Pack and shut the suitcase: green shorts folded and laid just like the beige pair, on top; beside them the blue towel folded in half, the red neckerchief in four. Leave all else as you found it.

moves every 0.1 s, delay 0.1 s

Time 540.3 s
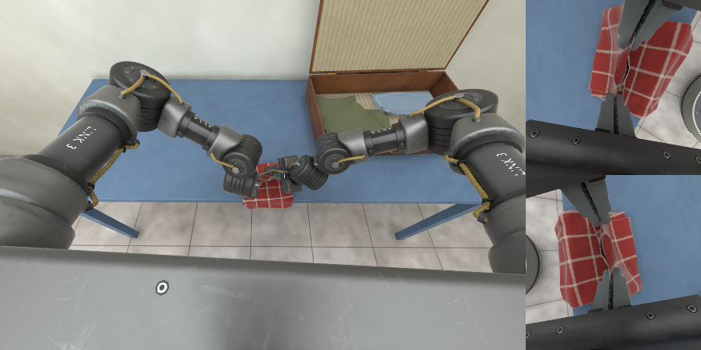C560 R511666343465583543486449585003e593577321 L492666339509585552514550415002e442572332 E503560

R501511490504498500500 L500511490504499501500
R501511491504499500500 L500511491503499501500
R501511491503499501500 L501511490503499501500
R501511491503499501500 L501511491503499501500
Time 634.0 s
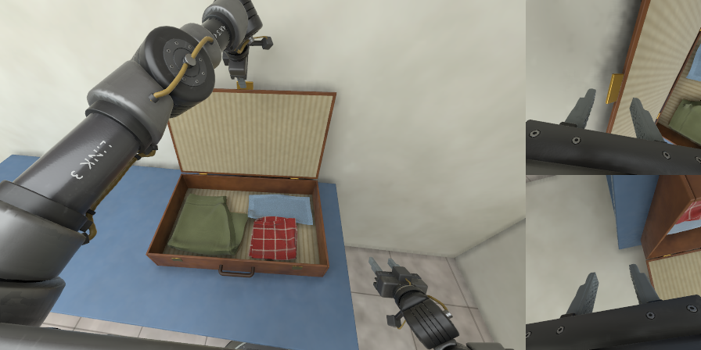C548 R593669312505557582400500506048e644603248 L483579431504581559496559420053e466534328 E505548

L501505502
R500500499 L500505502501500500500
L501506502
L500505503e498501501
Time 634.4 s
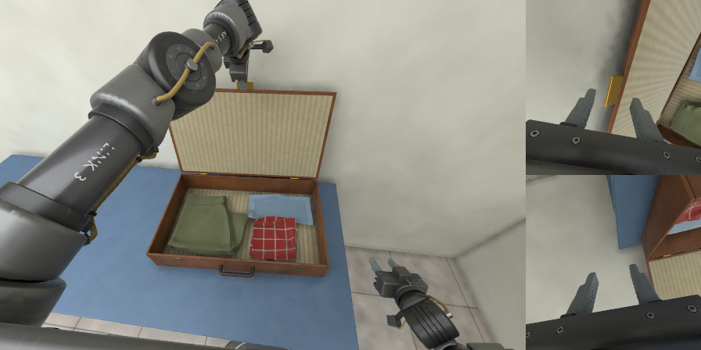C548 R593669312505557582400500506048e644603248 L483581432504580560496560420053e466535328 E505548

L500506502
L499505502501500500500
L500505502
L501505502501500500500
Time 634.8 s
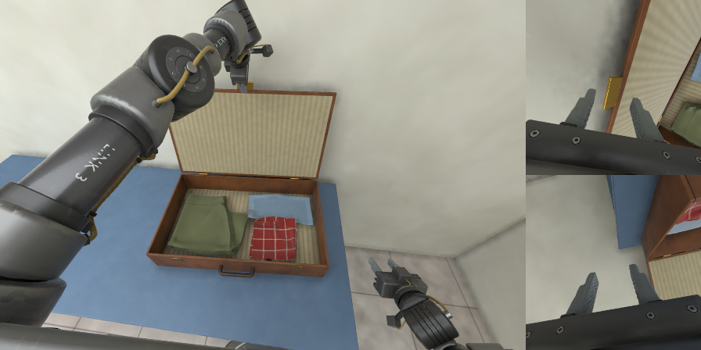C548 R593670312505557582400500506048e644603247 L483584433504580560495560421053e465536328 E505548

L501506502
L500506503
L500505503501500500500
L500505502
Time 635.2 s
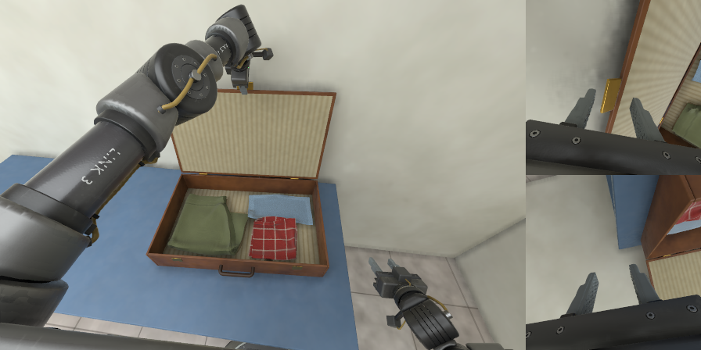C548 R593670312505557582400500506048e644603247 L483587434504579561495561421053e466539329 E505548

L500505502
L500506502501500500500
L500506502
L500505502501500500500e496499502
